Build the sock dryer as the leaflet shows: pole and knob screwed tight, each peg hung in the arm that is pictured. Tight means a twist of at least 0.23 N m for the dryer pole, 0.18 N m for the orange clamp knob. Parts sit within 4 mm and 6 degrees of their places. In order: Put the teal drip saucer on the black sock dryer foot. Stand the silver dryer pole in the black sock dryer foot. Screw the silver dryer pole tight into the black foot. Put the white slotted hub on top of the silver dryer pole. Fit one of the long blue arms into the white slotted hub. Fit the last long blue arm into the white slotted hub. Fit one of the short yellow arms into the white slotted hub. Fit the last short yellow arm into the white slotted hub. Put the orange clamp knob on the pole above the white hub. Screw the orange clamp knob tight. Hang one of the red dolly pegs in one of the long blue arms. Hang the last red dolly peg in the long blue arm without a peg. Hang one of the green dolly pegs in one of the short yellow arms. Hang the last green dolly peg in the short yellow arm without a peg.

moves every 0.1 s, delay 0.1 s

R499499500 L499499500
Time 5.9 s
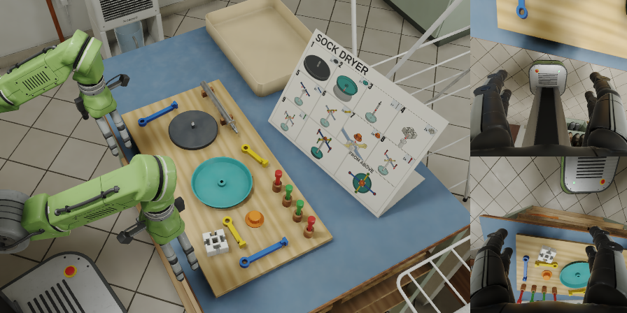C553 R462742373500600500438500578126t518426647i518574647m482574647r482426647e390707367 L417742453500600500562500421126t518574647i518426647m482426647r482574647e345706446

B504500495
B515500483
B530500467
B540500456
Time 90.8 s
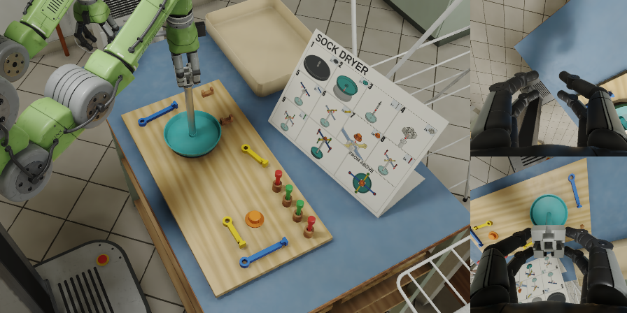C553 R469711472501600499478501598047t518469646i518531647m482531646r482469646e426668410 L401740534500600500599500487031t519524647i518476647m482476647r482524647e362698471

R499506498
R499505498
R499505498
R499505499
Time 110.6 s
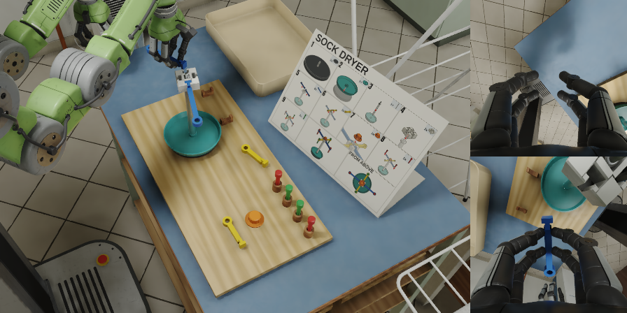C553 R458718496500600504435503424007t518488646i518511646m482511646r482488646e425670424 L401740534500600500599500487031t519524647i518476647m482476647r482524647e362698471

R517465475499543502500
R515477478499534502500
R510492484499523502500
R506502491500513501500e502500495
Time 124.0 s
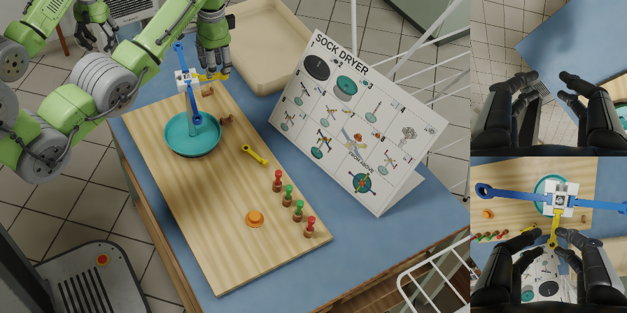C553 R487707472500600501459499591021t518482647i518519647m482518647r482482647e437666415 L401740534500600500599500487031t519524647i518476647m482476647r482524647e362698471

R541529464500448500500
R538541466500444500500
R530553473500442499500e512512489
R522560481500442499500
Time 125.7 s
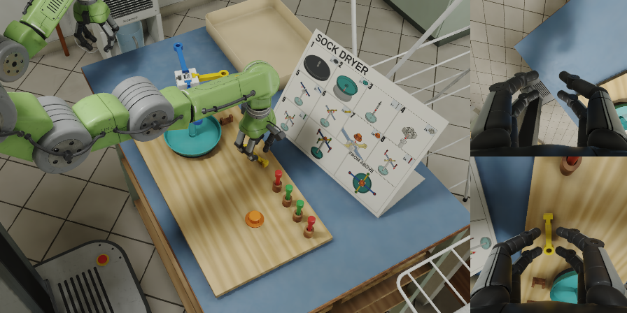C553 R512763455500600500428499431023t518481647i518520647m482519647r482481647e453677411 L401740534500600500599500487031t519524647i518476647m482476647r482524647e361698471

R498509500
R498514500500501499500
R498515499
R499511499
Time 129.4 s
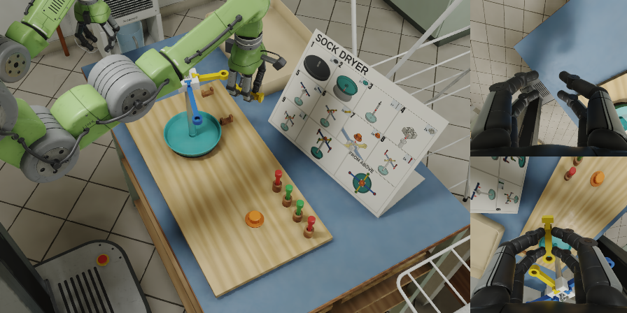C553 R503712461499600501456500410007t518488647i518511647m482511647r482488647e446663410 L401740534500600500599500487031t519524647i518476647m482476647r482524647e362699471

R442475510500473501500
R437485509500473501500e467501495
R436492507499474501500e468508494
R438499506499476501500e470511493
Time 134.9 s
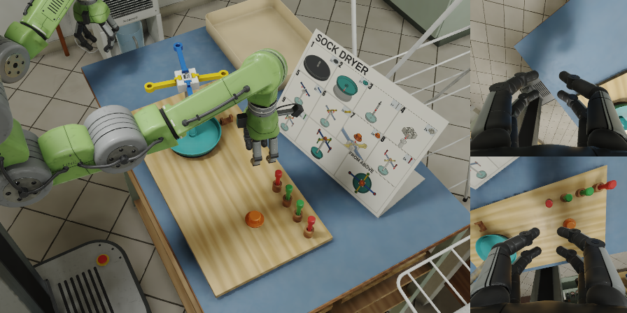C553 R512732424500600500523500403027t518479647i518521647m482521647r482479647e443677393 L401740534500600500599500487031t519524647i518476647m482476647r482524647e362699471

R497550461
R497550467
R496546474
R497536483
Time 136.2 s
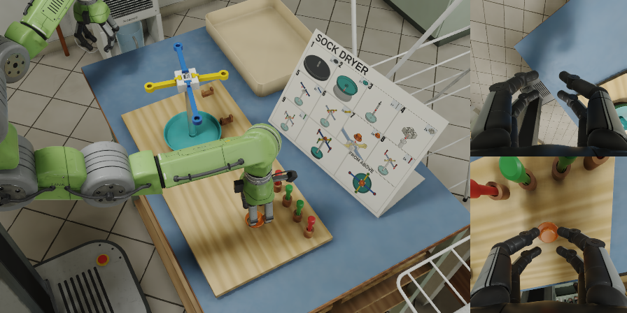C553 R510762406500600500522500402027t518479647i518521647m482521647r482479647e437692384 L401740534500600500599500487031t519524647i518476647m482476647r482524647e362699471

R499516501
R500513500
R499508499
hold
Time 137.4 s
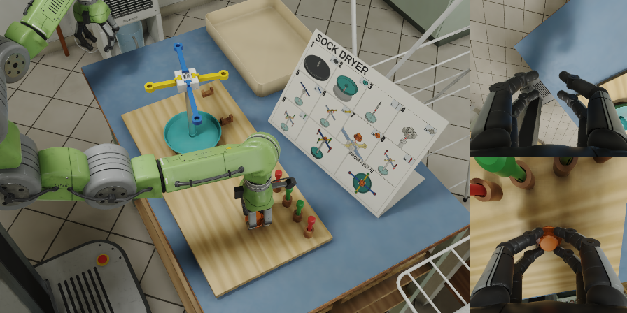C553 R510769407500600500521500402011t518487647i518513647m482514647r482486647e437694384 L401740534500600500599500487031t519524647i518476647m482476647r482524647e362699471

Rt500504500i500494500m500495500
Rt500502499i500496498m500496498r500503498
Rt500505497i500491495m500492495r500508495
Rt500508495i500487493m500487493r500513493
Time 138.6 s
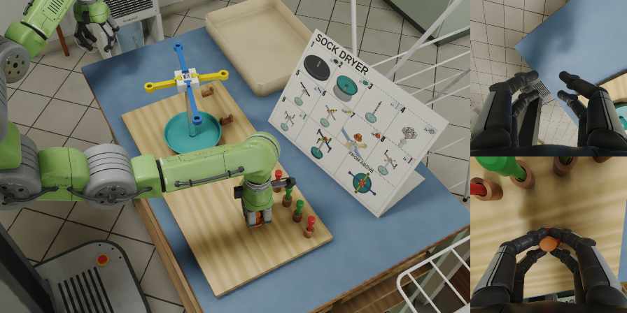C553 R510767407500600500521500402000t519492645i518507645m482509645r482489646e437694384 L401740534500600500599500487031t519524647i518476647m482476647r482524647e362699471

R492452515500494500500
R489450527500491500500
R486452537499490501500
R485454543499490501500
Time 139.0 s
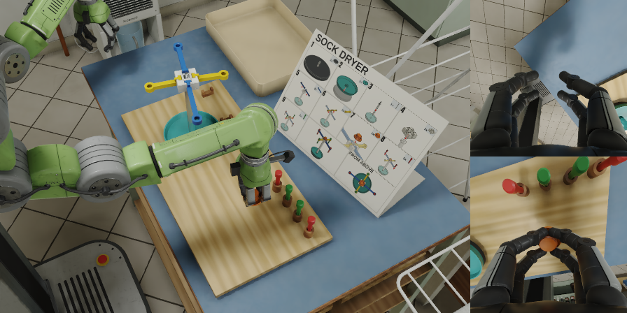C553 R508749413501600501529500404000t519492645i518507645m482509645r482489646e435688385 L401740534500600500599500487031t519524647i518476647m482476647r482524647e362699471

R486456546500491501500
R487457547500492501500
R486457547500493501500
R483459546500492500500
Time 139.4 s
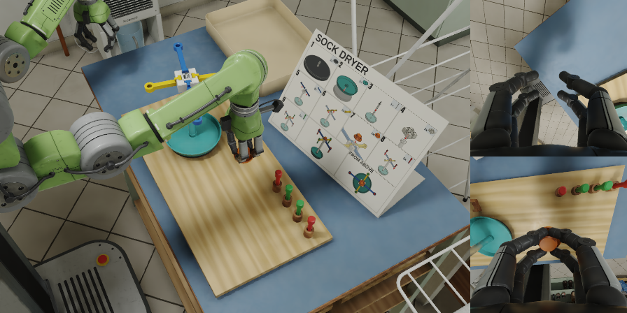C553 R503730431501600500541500409000t519492645i518507645m482509645r482489646e436680393 L401740534500600500599500487031t519524647i518476647m482476647r482524647e362699471

R479459545501489500500
R472462543500484500500
R466465540500478501500
R460469538500472501500
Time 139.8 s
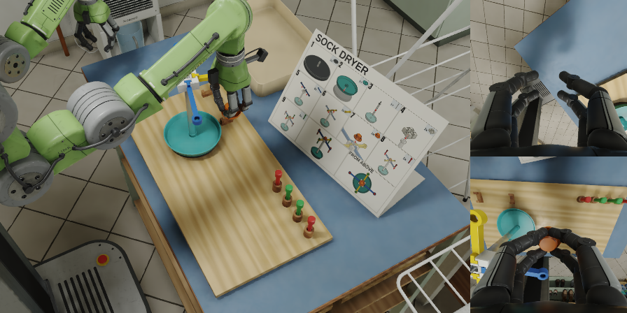C553 R492712453501600499559499419000t519492645i518507645m482509645r482489646e435667404 L401740534500600500599500487031t519524647i518476647m482476647r482524647e362699471

R456473536501468501500
R457481531500468500500
R461489525500471500500
R472498516500479501500
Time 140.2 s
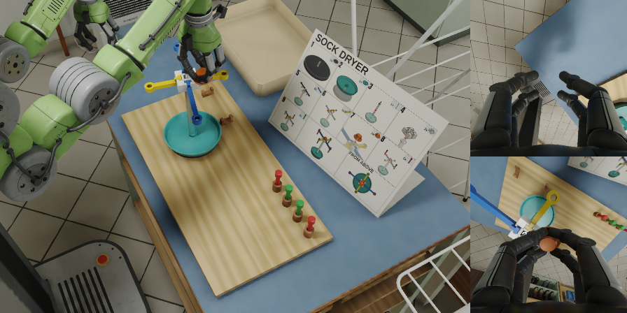C553 R477703466501600500585499448000t519492645i518507645m482509645r482489646e430661408 L401740534500600500599500487031t519524647i518476647m482476647r482524647e362699471

R484505509501487501500
R493506503
R497504500
hold
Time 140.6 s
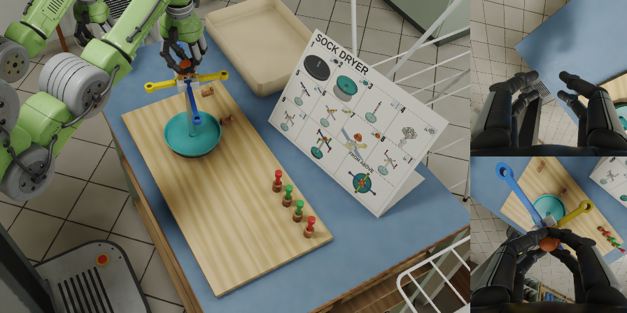C553 R469704472501600500594499467000t519492645i518507645m482509645r482489646e426661410 L401740534500600500599500487031t519524647i518476647m482476647r482524647e362699471

R499500498500500500500
hold
hold
R500500499500500502500
R501502499500500504500
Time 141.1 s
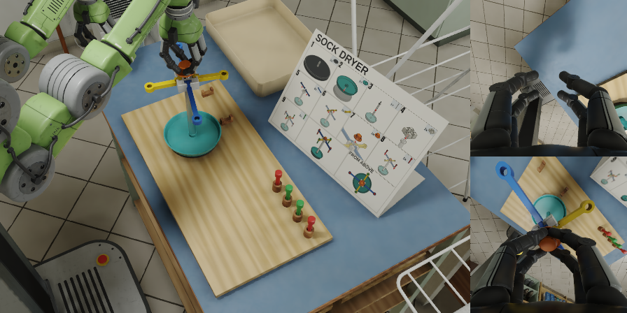C553 R469704472501600500594500467000t519492645i518507645m482509645r482489646e426661410 L401740534500600500599500487031t519524647i518476647m482476647r482524647e362699471

R501503499500500504500
R501504498500500503500
R500504498
R499504498
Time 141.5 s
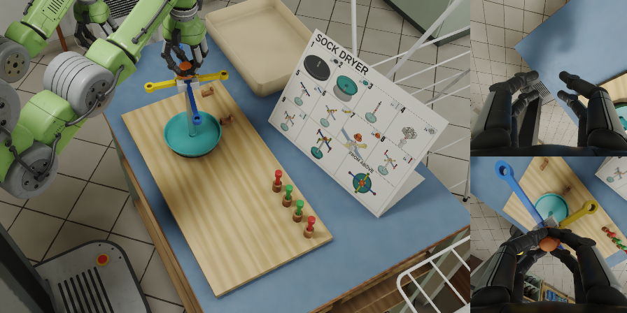C553 R469706472495600500594504467000t519492645i518507645m482509645r482489646e428661411 L401740534500600500599500487031t519524647i518476647m482476647r482524647e362699471

R499504498
R499504499
R499504499
hold
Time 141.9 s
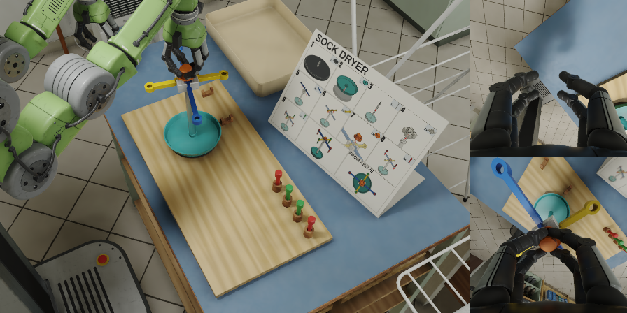C553 R469708472495600500594504467000t519492645i518507645m482509645r482490646e428662410 L401740534500600500599500487031t519524647i518476647m482476647r482524647e362699471

hold
hold
R499499498500523497500t499507497i500487494m500487494r500514494
R498499499499547495500t499508497m500486494
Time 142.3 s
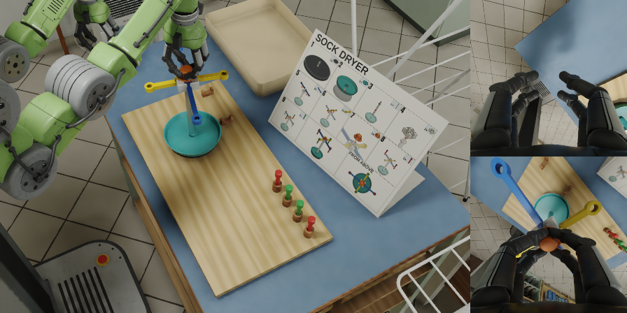C553 R469708472497600500590503457000t519492645i518507645m482509645r482490646e428663410 L401740534500600500599500487031t519524647i518476647m482476647r482524647e362699471

R498498499499558497500
R498498499500558499500r500514494e500505502
R499498499500559500500i500486493m500485493e500499500
R498498499500559500500
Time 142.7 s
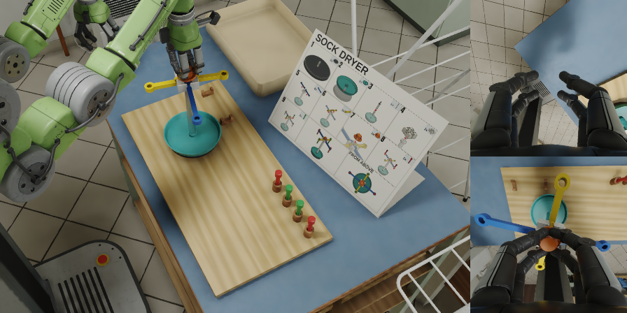C553 R469708472500600500538500408000t519493645i518507645m482509646r482491646e427667410 L401740534500600500599500487031t519524647i518476647m482476647r482524647e362699471

R499498499500559500500e501502501
R498498499500559499500e500500500
R499498499500559499500e500498500
R499498499500558500500t499509496i500485493r500515493e501499501
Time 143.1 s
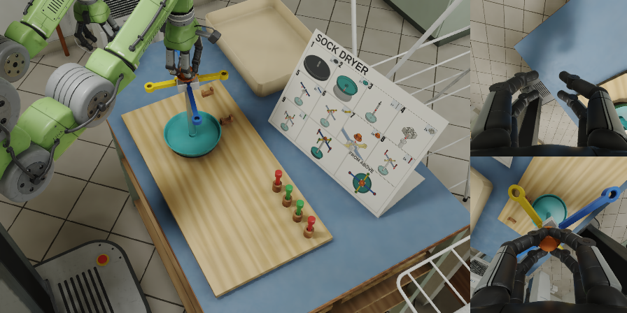C553 R469708472500600500456500410000t519492645i518507645m482509646r482491646e427667410 L401740534500600500599500487031t519524647i518476647m482476647r482524647e362698471

R499498499500559500500e501499501
R499498499500559500500
R499498499500559500500e501501501
R499498499500558500500e500498500
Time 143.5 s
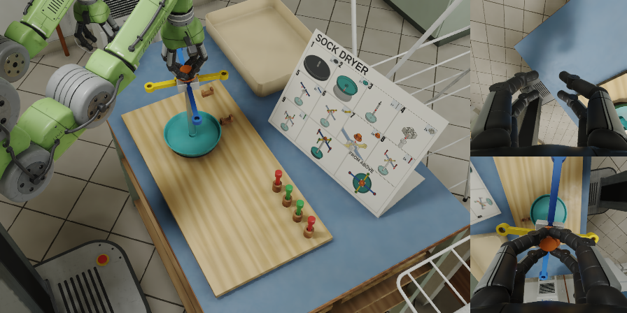C553 R469708472500600500404500473000t519493645i518507645m482509646r482491646e427668410 L401740534500600500599500487031t519524647i518476647m482476647r482524647e362698471

R499498499500559500500e500498501
R499498499500559500500e501499501
R499498499500559500500e501499501
R499498499500558500500e501498501
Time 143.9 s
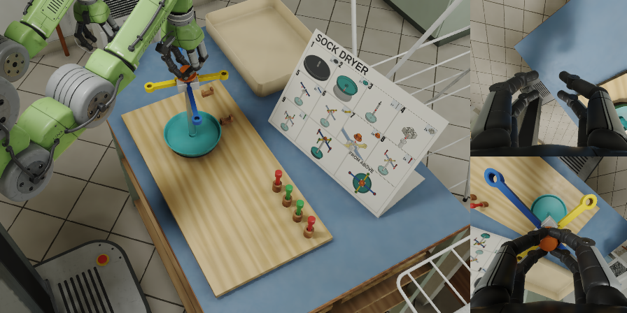C553 R469708472500600500416500554000t519493645i518507645m482509646r482491646e427668410 L401740534500600500599500487031t519524647i518476647m482476647r482524647e362698471

R499498499500559500500e501498501
R499498499500559500500e501499501
R499497499500559500500e501499501
R499497498501559500500e501499500
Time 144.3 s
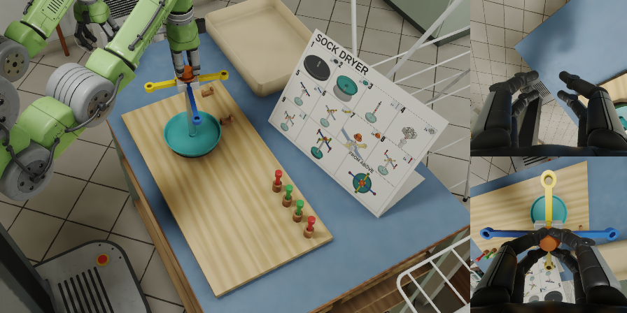C553 R469708472500600499496501600000t519493645i518507645m482509646r482491646e427667411 L401740534500600500599500487031t519524647i518476647m482476647r482524647e362698471

R499498498501558500500e501499500
R499498498500559500500e501499501
R499497498500559500500
R499497499500559500500
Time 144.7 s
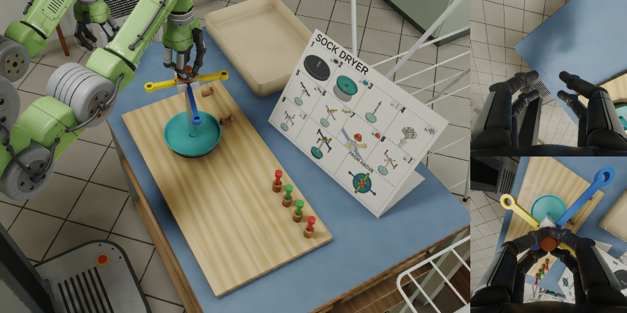C553 R469708472500600499564501577000t519493645i518507646m482509646r482491646e427667411 L401740534500600500599500487031t519524647i518476647m482476647r482524647e362698471

R499497499501558500500e503508503
R499497498501554500500
R499497498500536500500
hold
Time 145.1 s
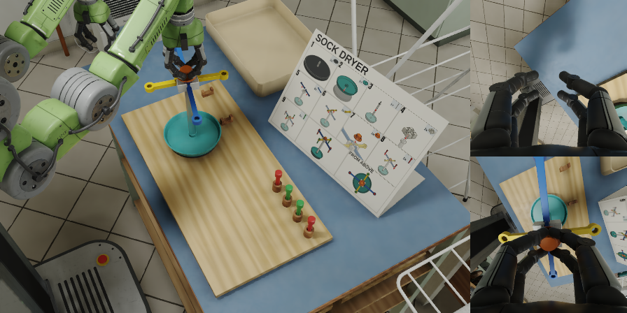C553 R469708472499600500600501505000t519493645i518507646m482509646r482491646e428672412 L401740534500600500599500487031t519524647i518476647m482476647r482524647e362698471

hold
hold
R499499498500500500500
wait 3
L500498498
hold
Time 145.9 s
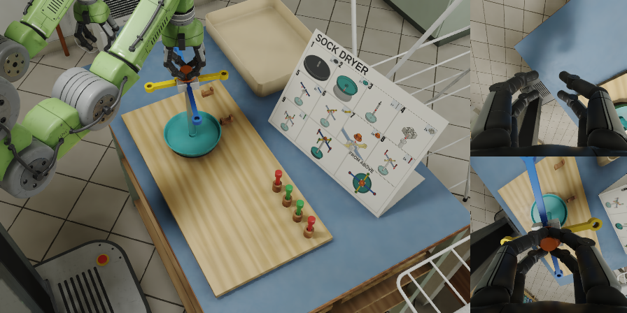C553 R469708472499600499600501503000t519493645i518507646m482509646r482491646e428672412 L401740534500600500599500487031t519524647i518476647m482476647r482524647e362698471

hold
L499499499
hold
R499497499t499503498i500493496m500492496r500508496
R499496499501499499500t499494501i500504500m500503500r500497500
R499495499t500488501i500512501m500510501r500490501
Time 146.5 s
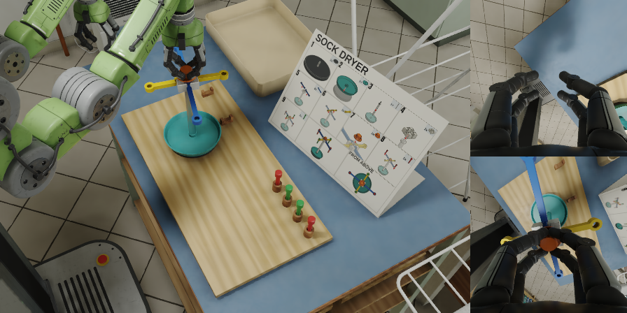C553 R469708472499600499600501503000t519492645i518508646m482509646r482491646e428671412 L401740534500600500599500487031t519524647i518476647m482476647r482524647e362698471

R499496499500498500500t500488501i500512501m500511501r500489501
R499497498500497500500i500511501m500510501r500490501
R499500498500491500500t500498500i500504500m500504500r500496500
R500500498500472500500
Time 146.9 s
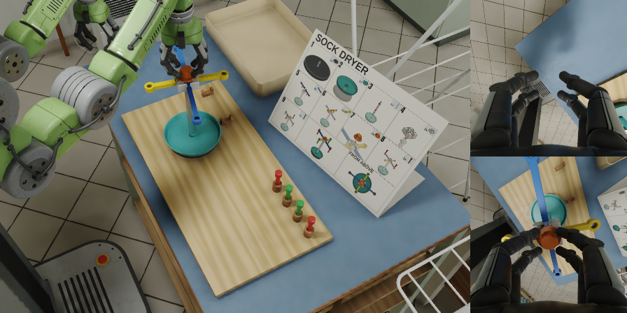C553 R469707472500600500600500507025t519480647i518520647m482520647r482480647e428671412 L401740534500600500599500487031t519524647i518476647m482476647r482524647e362698471

R500500499500453500500i500499500m500499500r500501500
R500499498500444500500e498484497
R499499498500442500500m500499500
R499499498500442500500
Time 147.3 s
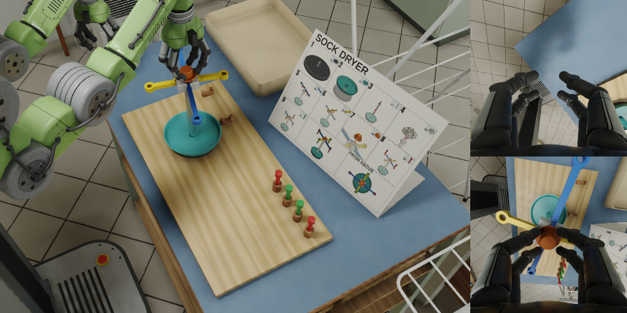C553 R469707472500600500574500567024t519480646i518520647m482520647r482480647e427667411 L401740534500600500599500487031t519524647i518476647m482476647r482524647e362698471

R499500498500442500500
R499499499500442500500
R500499499500442500500e500496500
R500499499500442500500
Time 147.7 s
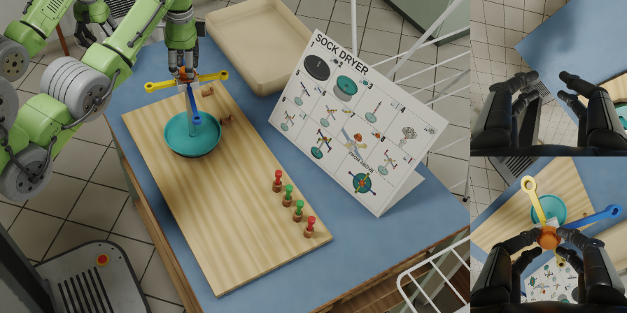C553 R469707472500600500489500599024t519480646i518520647m482520647r482480647e426663410 L401740534500600500599500487031t519524647i518476647m482476647r482524647e362698471

R500499498500442500500e500499500
R499499498500442500500e500500500
R499499498500442500500e501501501
R499499499500442500500e501500501
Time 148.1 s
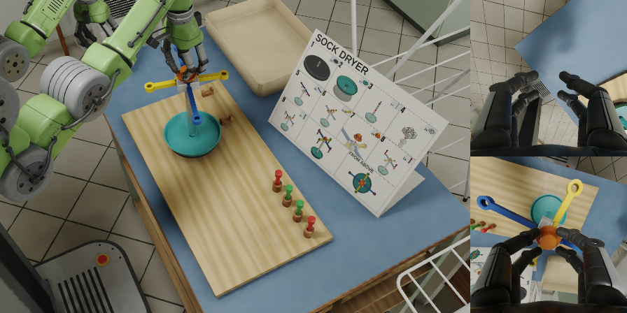C553 R469707472500600500425500566024t519480646i518520647m482520647r482480647e426662409 L401740534500600500599500487031t519524647i518476647m482476647r482524647e362698471

R500499499500442500500e501500501
R500499499500442500500e501500500
R500500498500442500500e500501500
R499500498500442500500e500501500
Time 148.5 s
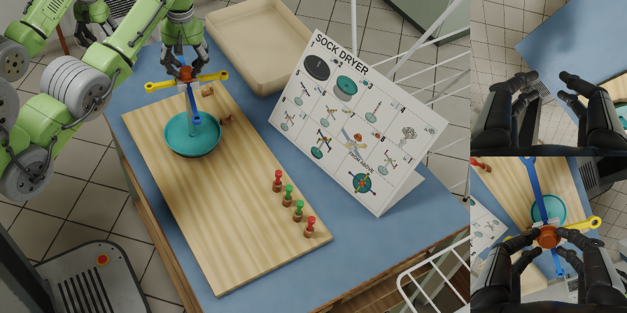C553 R469707472500600500401500489024t519480646i518520647m482520647r482480647e426662410 L401740534500600500599500487031t519524647i518476647m482476647r482524647e362698471

R499499498500442500500e500500500
R499499499501442500500e500500500
R499499499501442500500e500499500
R500499498500442499500e500499500
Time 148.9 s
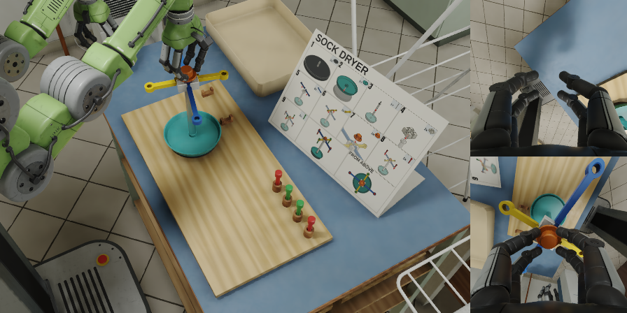C553 R469707472499600501450500413024t519480646i518520647m482520647r482480647e426662409 L401740534500600500599500487031t519524647i518476647m482476647r482524647e362698471

R500499498500442499500e501500501
R499500498500442500500e501501501
R499499499500442500500e501500501
R500499499500442500500e501499501
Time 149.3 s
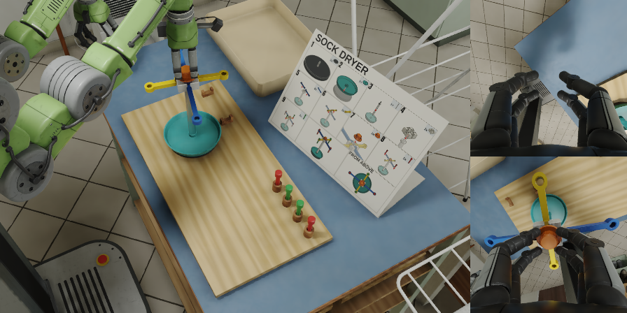C553 R469707472500600500521500402024t519480646i518520647m482520647r482480647e426662410 L401740534500600500599500487031t519524647i518476647m482476647r482524647e362698471

R500499498500442500500e501500501
R500499498500441500500
R499500498500447500500e500497500
R499499499500467500500
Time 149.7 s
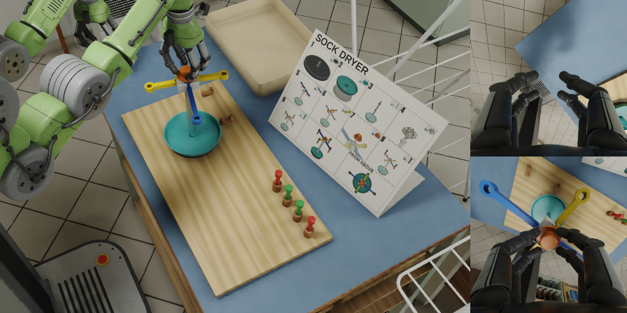C553 R469707472500600500587500450024t519480646i518520647m482520647r482480647e426661410 L401740534500600500599500487031t519524647i518476647m482476647r482524647e362698471

R499500498
hold
hold
hold
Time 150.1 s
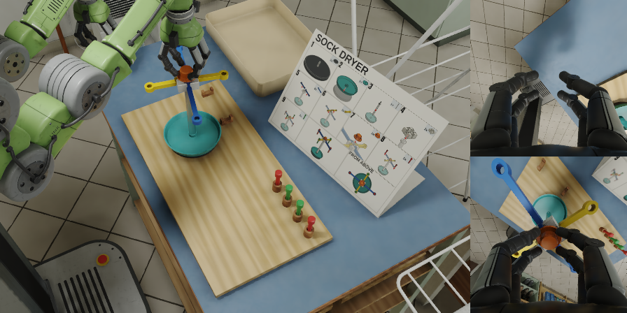C553 R469707472500600500594500467024t519480646i518520647m482520647r482480647e426661410 L401740534500600500599500487031t519524647i518476647m482476647r482524647e362698471

hold
hold
R500500498
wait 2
Ri500499500r500501500
R499500498t500505500i500495500m500495500r500505500
R499501498
R499501499500501500500i500495500m500495500r500505500
R500501499500502500500t500505500i500494500m500495500r500505500
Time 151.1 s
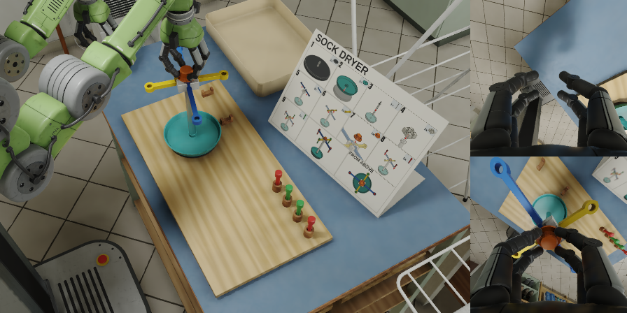C553 R469708472500600499594500467017t519484646i518516647m482517647r482484647e426661409 L401740534500600500599500487031t519524647i518476647m482476647r482524647e362698471

R500500499501503500500i500495500m500495500r500505500
R500500498501507500500t500505500i500494500m500495500r500505500
R499499498500526500500t500505500i500494500m500498500r500506500
R499500498500546500500t499500500i500494499m500500499r500506499
